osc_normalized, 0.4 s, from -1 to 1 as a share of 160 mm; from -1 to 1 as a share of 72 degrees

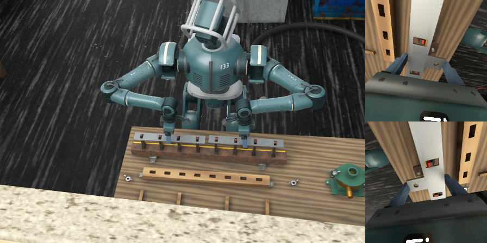R 345 -181 150, 0 -10 -99, 100 1 0, 88. L 340 177 158, 0 10 -99, -100 0 0, 88. Base. Camera 1388 123 1589, -61 -14 -78, -13 99 -7

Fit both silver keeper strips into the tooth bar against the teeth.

[0.016, 0.002, -0.287, 0.000, 0.000, 0.000, -0.42, 0.010, -0.005, -0.234, -0.002, -0.002, 0.007, -0.41, 0.000, 0.000, 0.000]
